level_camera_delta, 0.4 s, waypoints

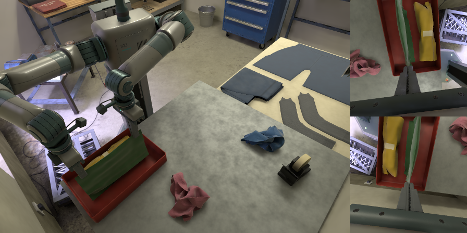R -363 693 386, 0 100 0, 71 0 -70, 2. L -197 693 557, 0 100 0, -72 0 70, 2. Base. Camera 887, -4 73 68, 100 5 0

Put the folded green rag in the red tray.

R549573451500500500501 L549574451500500500501 B500500500
